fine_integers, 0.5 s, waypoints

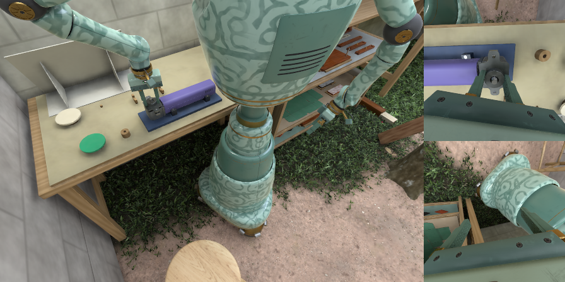R -23 -343 644, 11 44 -89, -53 78 32, 110. L 169 359 867, 0 0 -100, 5 100 0, 38. Base. Camera -528 355 1408, 60 -21 -77, -34 -94 -1
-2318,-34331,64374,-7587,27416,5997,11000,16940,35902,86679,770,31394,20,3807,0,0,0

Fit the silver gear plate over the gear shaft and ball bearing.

-2314,-34341,64365,-7586,27418,5999,11000,16935,35907,86149,765,31381,21,2831,1,-8,0
